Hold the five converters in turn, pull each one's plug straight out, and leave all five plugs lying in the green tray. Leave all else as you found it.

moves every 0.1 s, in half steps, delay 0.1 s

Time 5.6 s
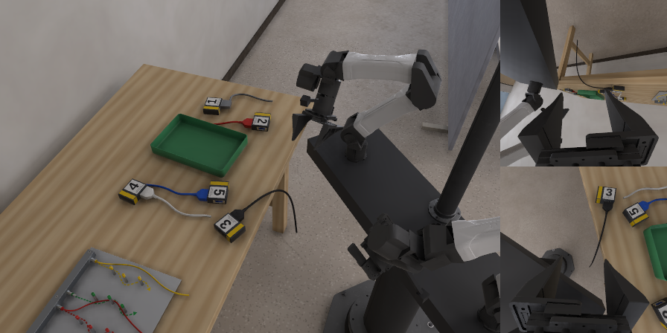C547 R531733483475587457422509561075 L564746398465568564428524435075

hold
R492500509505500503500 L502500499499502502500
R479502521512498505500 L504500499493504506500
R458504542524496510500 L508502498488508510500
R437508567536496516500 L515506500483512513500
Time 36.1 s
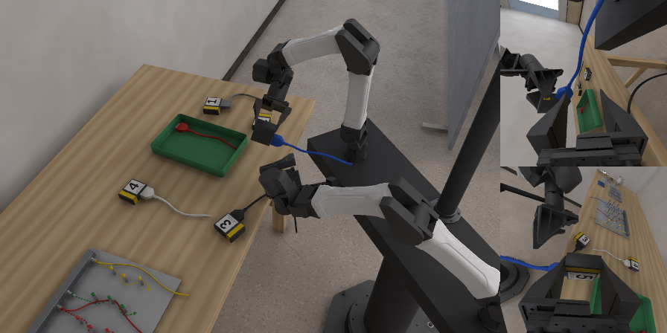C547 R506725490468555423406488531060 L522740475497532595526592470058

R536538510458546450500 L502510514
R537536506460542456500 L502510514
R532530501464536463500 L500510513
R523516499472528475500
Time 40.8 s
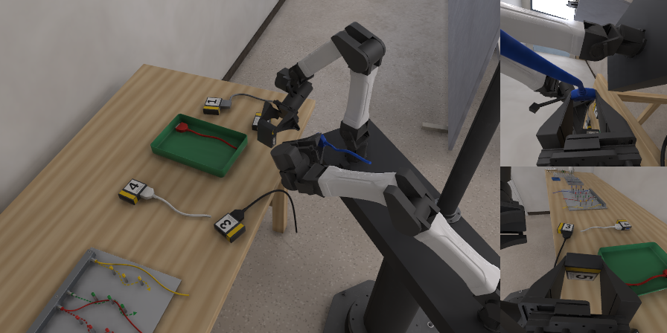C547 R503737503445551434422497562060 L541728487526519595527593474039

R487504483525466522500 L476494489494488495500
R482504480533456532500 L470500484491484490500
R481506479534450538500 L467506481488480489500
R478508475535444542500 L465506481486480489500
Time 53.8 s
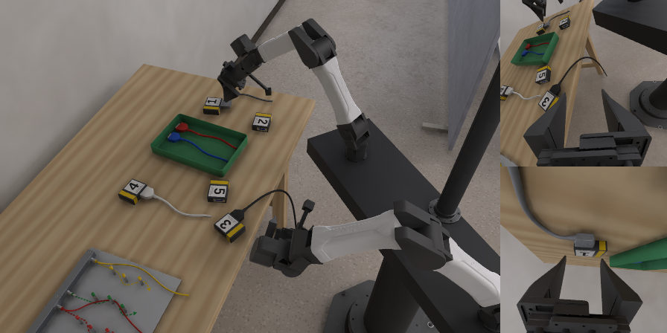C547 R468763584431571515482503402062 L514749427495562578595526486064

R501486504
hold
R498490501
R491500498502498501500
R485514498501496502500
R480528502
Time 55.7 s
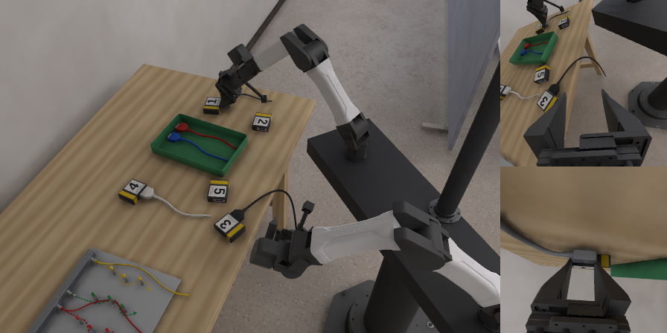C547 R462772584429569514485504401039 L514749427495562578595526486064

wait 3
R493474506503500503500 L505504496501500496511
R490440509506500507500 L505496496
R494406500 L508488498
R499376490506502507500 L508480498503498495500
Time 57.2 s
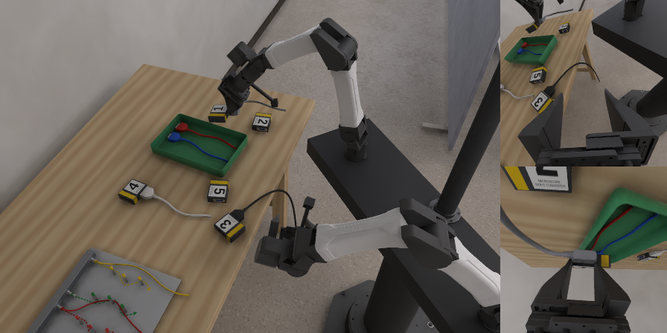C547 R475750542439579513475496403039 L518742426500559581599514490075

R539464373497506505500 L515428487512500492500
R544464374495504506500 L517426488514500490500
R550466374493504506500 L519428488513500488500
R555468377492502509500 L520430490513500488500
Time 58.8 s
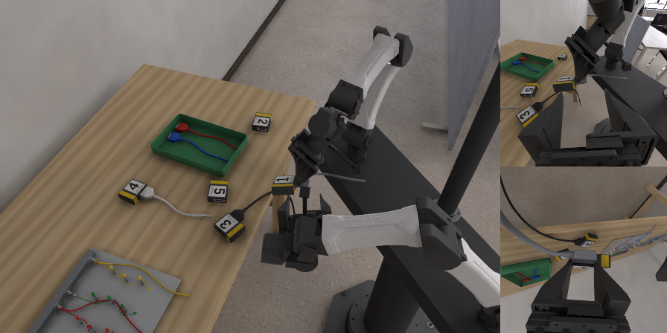C547 R526735449431569481483459410039 L524719426514539591598484492075

R546482436481496508500 L492512515
R529486458487498506500 L493508511
R511484476
L495504506
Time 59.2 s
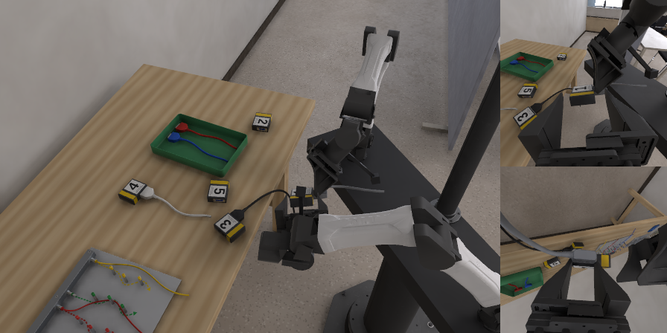C547 R534735441430567474487453413039 L523721428515539591598483491075

hold
hold
L500514508503500495500
L506524513502498493500
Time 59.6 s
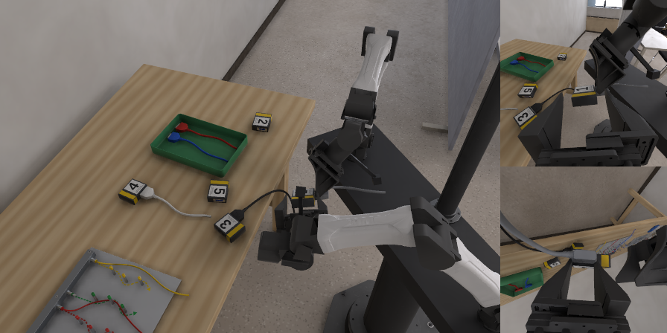C547 R535735441430567474487453413039 L523721428515538591598483491075

L508534519
L510532526503498497500
L509526531506500500500
L512526532
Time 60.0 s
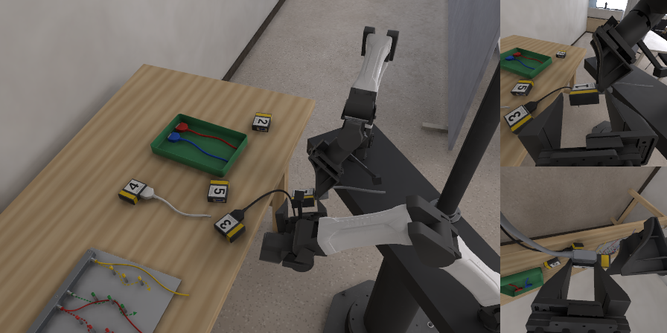C547 R535735441430567474487453413039 L524729432515537592598480492075

L510522526504500501500
L510520520
L508512514
L507500510
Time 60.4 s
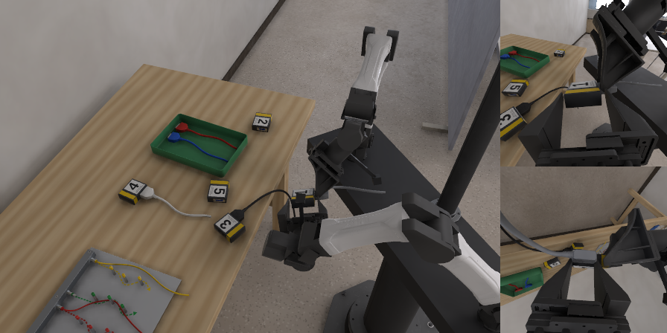C547 R535735441430567474487453413039 L526735436514536592598480493075

hold
hold
L503492503502500501460
L503492503502500501460
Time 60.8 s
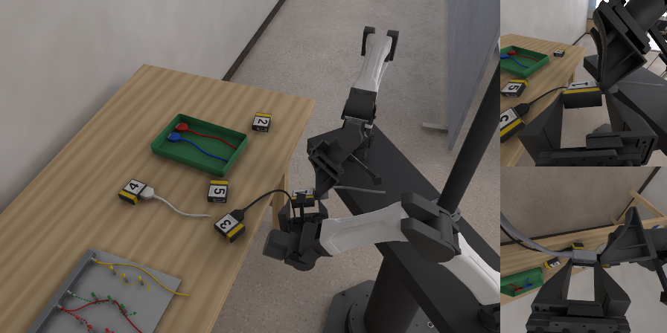C547 R535735441430567474487453413039 L526736436514536592598480493061

L505490503502500501460
L505488503502502501490
L505488503502502501490
L505488503502502501490
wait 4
R506486484491498498500 L488494495497498505500
R522490477489492493500 L473500487493494511500
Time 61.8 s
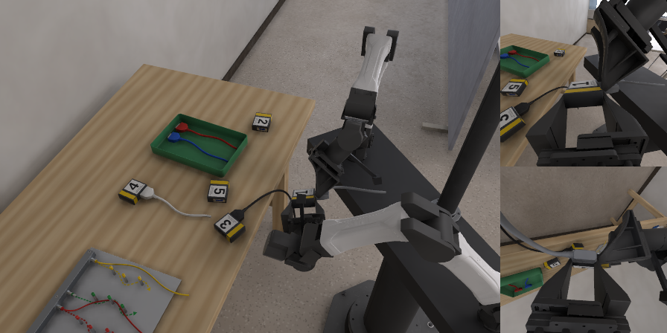C547 R535735441431567474487453413039 L525736436514536592598480493060

R536494473490486486500 L462504484490490516500
R550496470490480480500 L449506478489488520500
R563500466489476476500 L437510471486484523500
R577504464489470470500 L424512464483480528500
R593506462489464464500 L412516458482478530500
R607510459487458458500 L401520448479474534500
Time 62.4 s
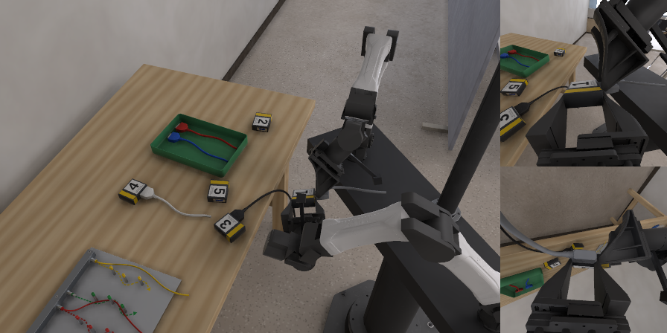C547 R536735440432568473487452413039 L524736435512537592598481495060

R621512459487454452500 L390524441476472537500
R633512458488450447500 L382528433474468539500
R583504477492470465500 L416514450
R534496490495488483500 L464504484493492512500
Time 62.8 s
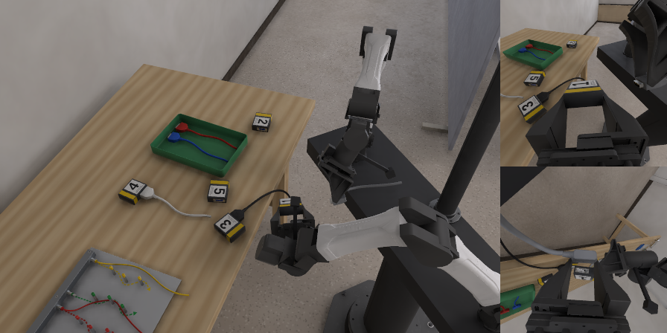C547 R550738436453578459495451413039 L511740427495548588600495508060

hold
hold
hold
R487496506502502501500 L498488513504502507500
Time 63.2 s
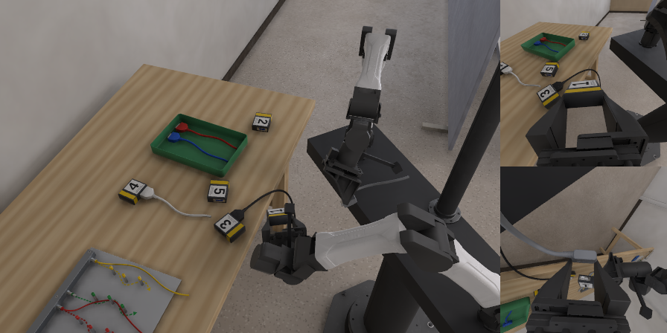C547 R553738435457580457495451413039 L509741425492550586599497510060

R468498518510506505500 L498484520503504511500
R440498529516512510500 L500488527500506515500
R413496537519518513500 L501494531499506517500
R389496554524524516500 L498496534496508522500
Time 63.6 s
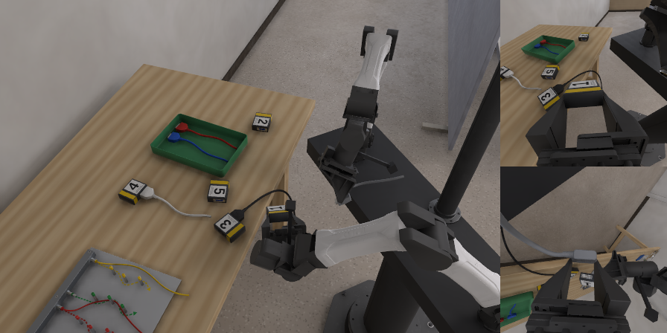C547 R545738439452581466492457410039 L509740429492550586600502508060

R377496570530528516500 L495498533495510525500
R373498584533530513500 L493502533493510525500
R376500587533528511500 L490502536493510525500
R375502592531528507500 L489504539493510525500
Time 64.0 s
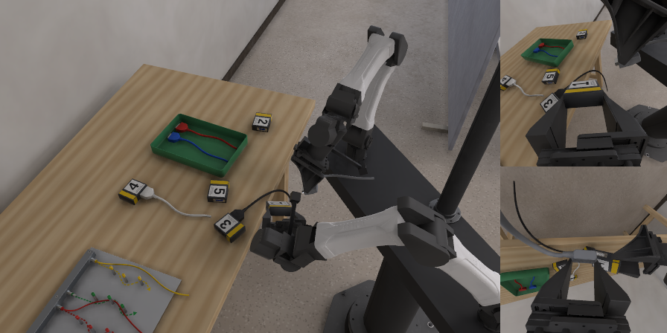C547 R522739453441580492479475406039 L509742434489554584599515503060

R377504591531528505500 L487504539494510527500
R378506593528528504500 L487504539494508527500
R377510598528526502500 L487502541494508527500
R377514598525524501500 L487500541493508525500
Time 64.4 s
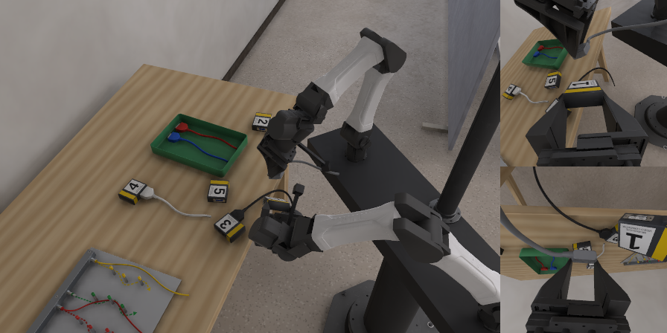C547 R500741471440578519462493408039 L507745440486558580596528497060

R380518595521522500500 L487498541493508525500
R381520598518522499500 L485498542495508525500
R384522602514520498500 L485498542497506524500
R385522604510516497500 L484498544499506523500
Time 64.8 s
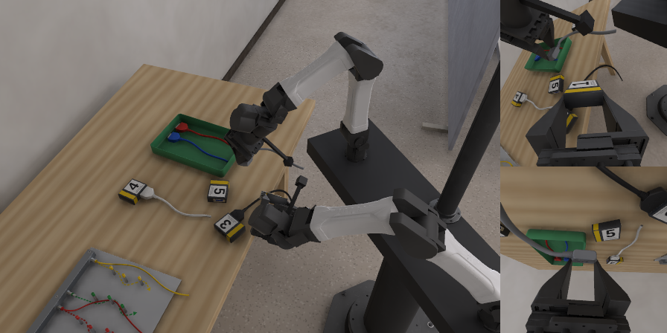C547 R478745490446575538449506414039 L506747447481561577591539491060

R387522605505514496500 L484496544498504521500
R394522607501512498500 L484494544498504521500
R399522610498510499500 L484492544500502521500
R404528617496508501500 L483490549502502520500
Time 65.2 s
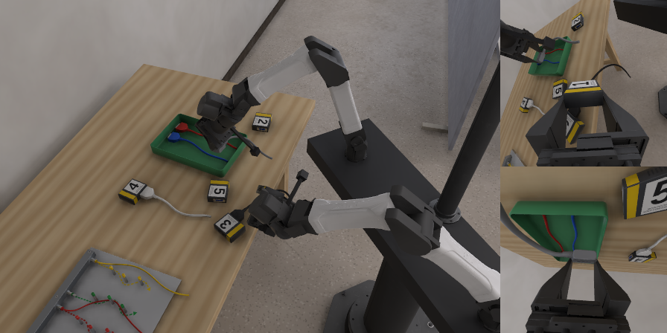C547 R457749509451575544442510419039 L504749454476562575587548488060

R408536618 L484490551504502520500
R428560601498504501500 L483488549504500520500
R443580580498502501500 L483488547505500517500
R462588555498502501500 L485486540505502517500
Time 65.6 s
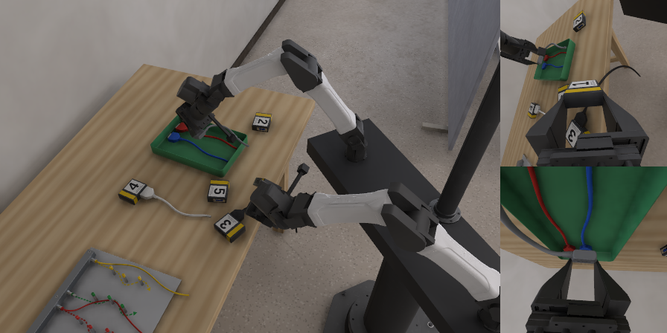C547 R440760531452575544439507421039 L502750463470560575582556488060

R476578532 L488486529505504515500
R487554519 L489486520504502513500
R490532507 L490484516503502511500
hold
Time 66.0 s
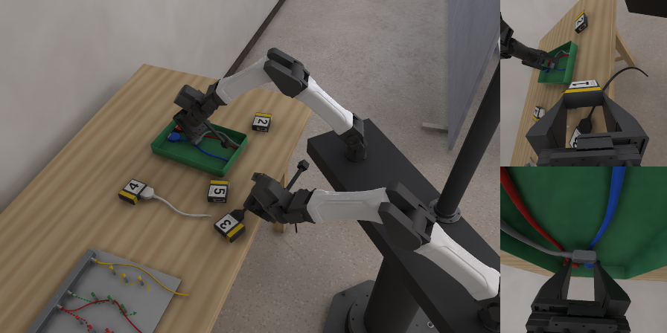C547 R438769535452575544439507421039 L501750465469558575579560487060

R499518502499500498514
R502522501
R504522499499498496500
R502516499499498496500
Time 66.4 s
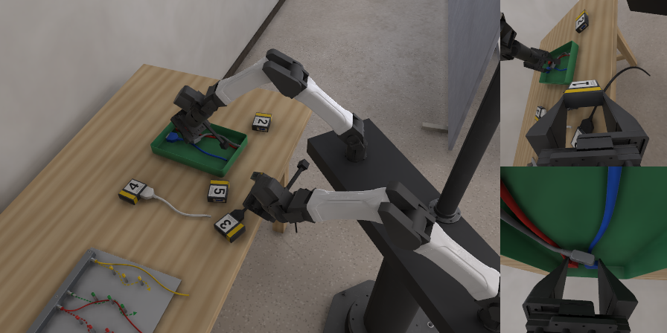C547 R437770535451575544438507421053 L501750465468558575579560487060

hold
R502514501
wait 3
R502486499500500500500
R501460496499500502500
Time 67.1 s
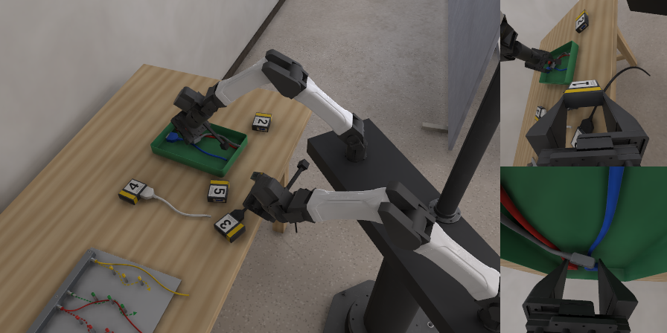C547 R437770535451575544439507421053 L501750465468558575579560487060

R506424492499498502500
R511396482503492503500
R529396464513472500500
R550420443524450495500
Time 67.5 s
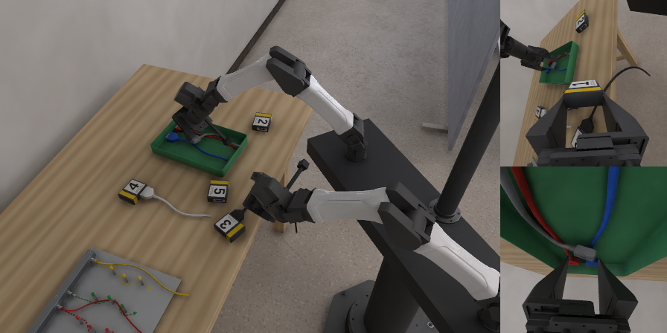C547 R440761533451576543442509419053 L501750465468558575579560487060

R577452435531436486500 L494488508
R588468440535432483500
R605468447534432481500
R617462450532432482522
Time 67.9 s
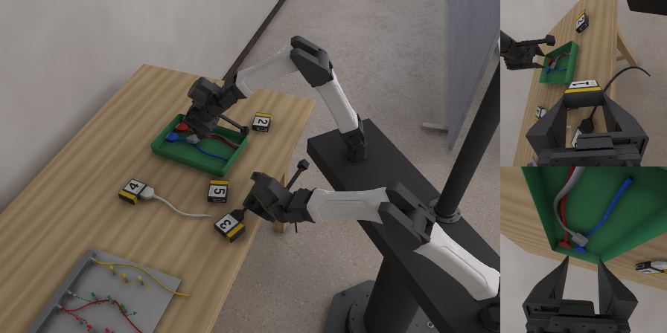C547 R454751521441573536481531407053 L501750465468558575579560487060

R622458447528432483500
R622462440527430486500
R613476431524428489500
R602492423522426489500
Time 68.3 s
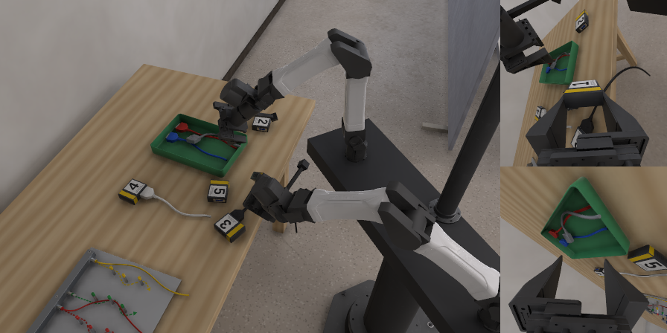C547 R477743511435573522526548417075 L501750465468558575579560487060

R588506417520424492500
R577512414520424496500
R568518413517424501500
R559518411516424506500
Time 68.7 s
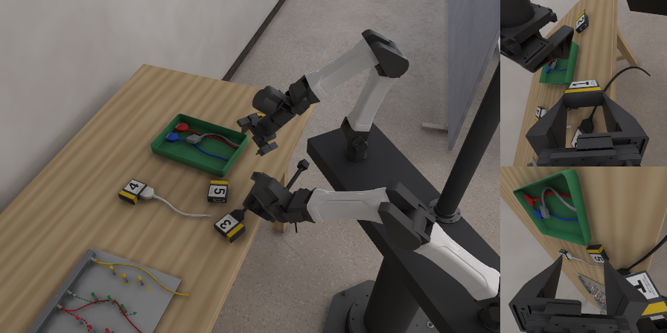C547 R492743494432574498563557447075 L501750465468558575579560487060

R550516418512430507500
R543514427511440507500
R532512447506456507500
R523508464504470505500
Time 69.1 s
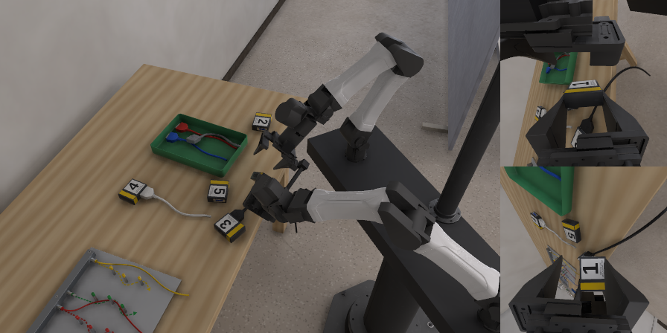C547 R501746479435572474576562483075 L501750465468558575579560487060

R513504481
R505502490
hold
hold
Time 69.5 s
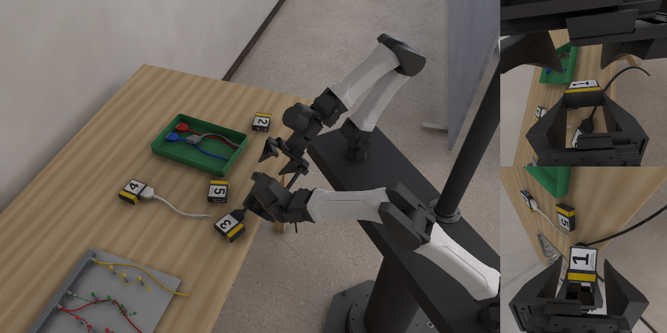C547 R503747476437571470576564491075 L501750465468558575579560487060

R496512495504500499500
R489520493506502498500
R481526487
R473524481502504501500
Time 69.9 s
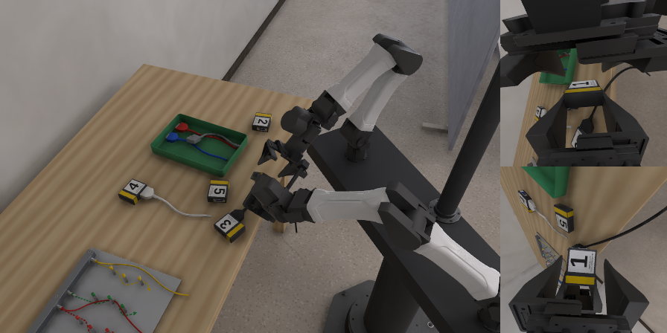C547 R502750475438573472577563492075 L501750466468558575579560487060

R469522480
R471518480
R476508484
R482502489
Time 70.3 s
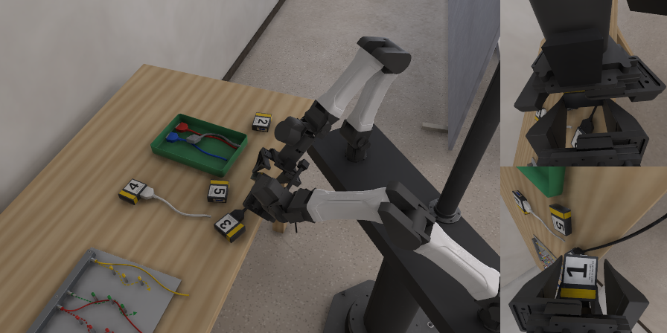C547 R498755472438573474577563492075 L501750465468558575579560487060

hold
hold
hold
R493494496499500502460
R493494496499500502460
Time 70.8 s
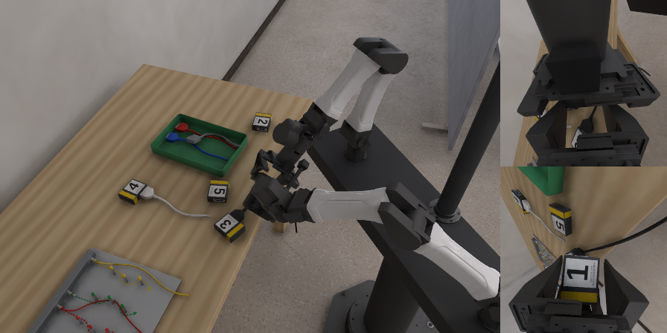C547 R497756472437573473577563491074 L501750465468558575579560487060

R494496493499500502460
R494496495499500502490
R494496495499500502490
R494496495499500502490
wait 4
L493496506502500506515
L495506504501500504500
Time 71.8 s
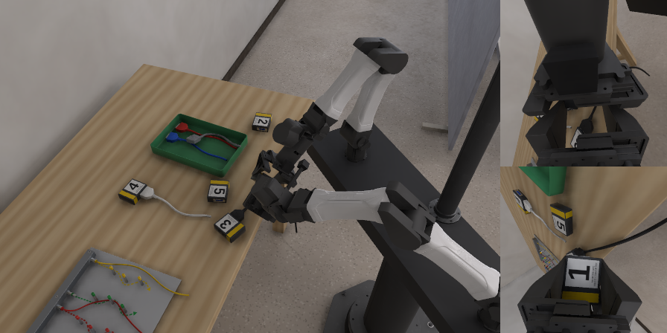C547 R497755472437573473577563491060 L501750465469558575579560486062

L497506503
L499508504501502502500
L501512502
hold
hold
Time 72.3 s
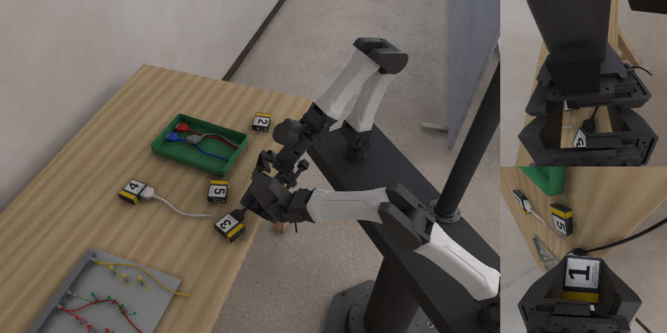C547 R497755472437573473577563491060 L501749466468557575578561487075

hold
R490498501 L505502490
R484496511499500504500 L512490478
R471470534500500508500 L521480466
R460440562503504510500 L518462457502500499500
R455408599510512512500 L513456461
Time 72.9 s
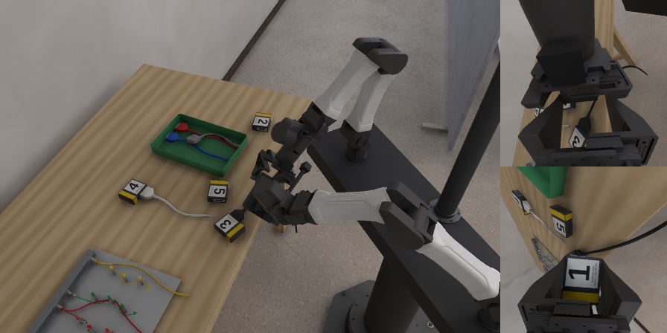C547 R496756475439575472579562494060 L503749462468558575578561486075

R451386628519522513500 L509468466
R463394632525522505500 L504482478
R470416636529522493500 L506488486
R465438640533524486500 L508490491499500498500
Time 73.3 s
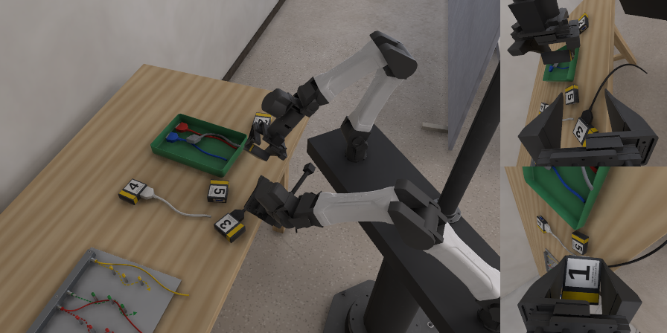C547 R491740499437577491578562493060 L503745457467557575578561487075

R453456644536528481500 L505488494
R440478641535528479500
R431498640537528476500 L501484496
R430520634535524477500 L498482494501498502500
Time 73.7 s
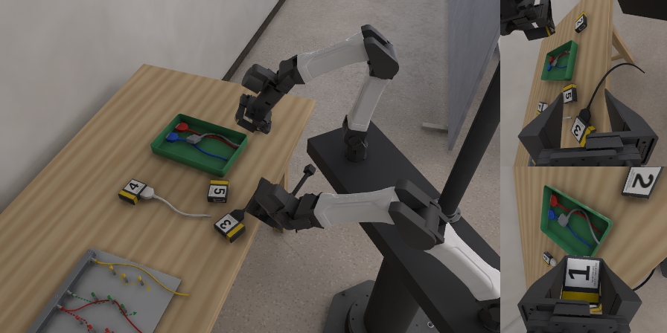C547 R482735526451585519586551492060 L504746456468558575579560487075

R429534632534522475500
R432546627531520472500 L497484497
R431554625529518472500
R436556626527514471500 L494484495
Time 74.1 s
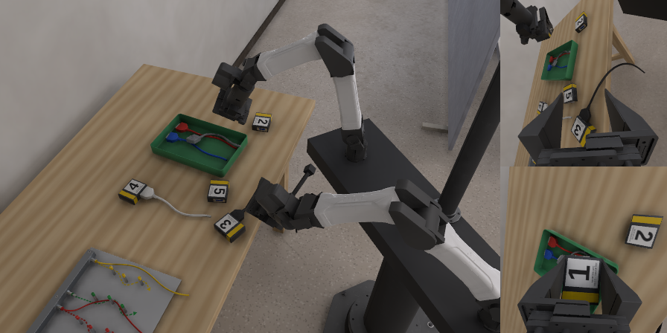C547 R469743550472586543592536489060 L504746456468558575579560487075

R441554624522510470500
R444544626518504470500 L497484497
R454532616512500471500 L499482496
R467522598508498477500 L500482494
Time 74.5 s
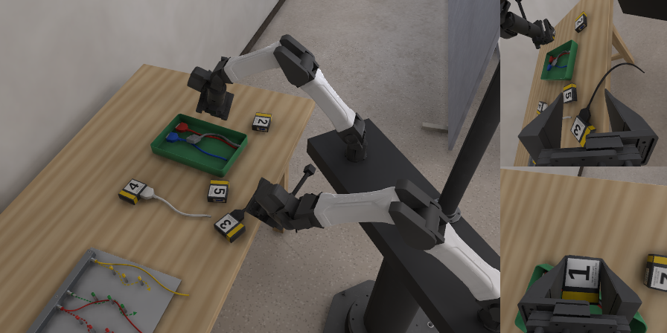C547 R457753572489583554597520488060 L504746456468558575579560487075

R479520575503496482500 L504480493502500501500
R488532558500496487500 L505478490
R491546547500496492500 L507476489502502501500
R494560537 L507476488
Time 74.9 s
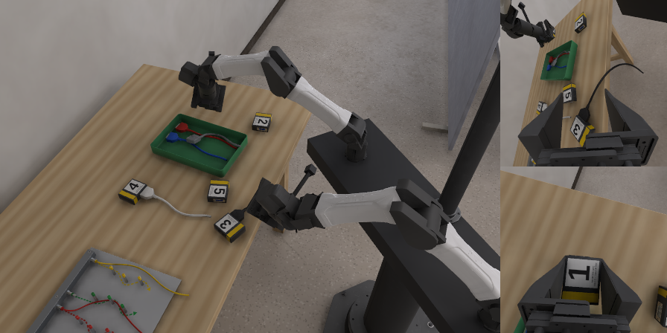C547 R453758585496584554599510491060 L505745455468558575579559487075

R495562526 L509476487
R493548519 L507480489501502502500
R495528512502500501500 L505482494
R495510510
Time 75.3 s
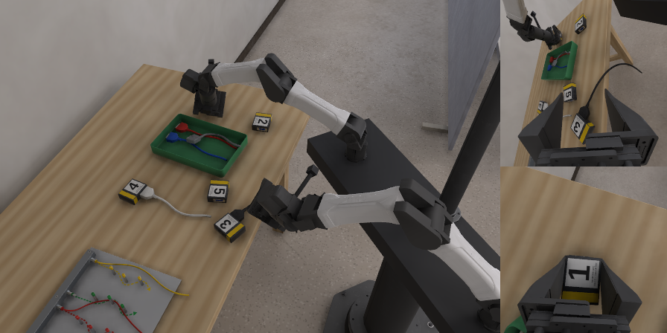C547 R452769589498584554599508492060 L506744454469559575579559486075

R498512507500500500514
R501516504498500499500
R504522501495500497500
R506522498
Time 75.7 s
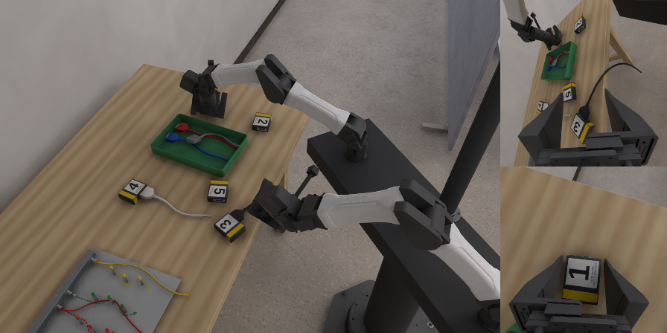C547 R452770589497584554599508492074 L506744454469559575579559486075

hold
hold
R506494498 L502474493
R506468492500500500500 L500468487502502499500
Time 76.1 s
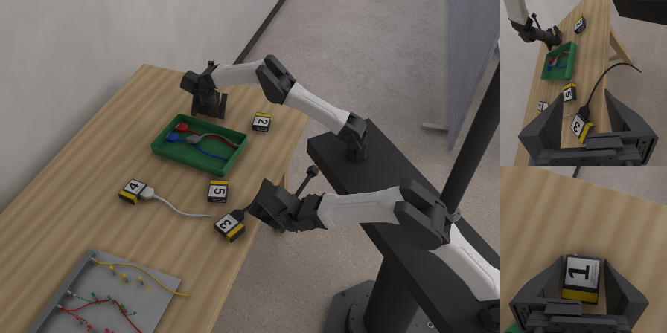C547 R452770589497585553599508492074 L506743453469559575579559486075

R507436481499502502500 L499460477503500495500
R500406466500506508500 L497452468504500493500
R481396437502514527500 L498446451505498488500
R460402408503524545500 L501446439506498484500
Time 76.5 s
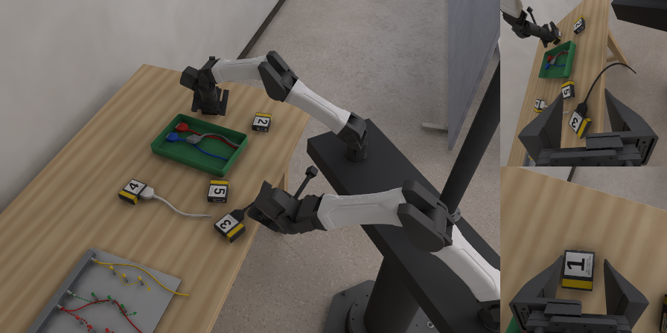C547 R453759582497585553599512488074 L506740447474561575584553487075

R448430384498534557500 L505450440505498482500
R445460372492538565500 L503454449504498486500
R448484369486540565500 L504460457505498488500
R450490369480540565487 L502462460505498490500
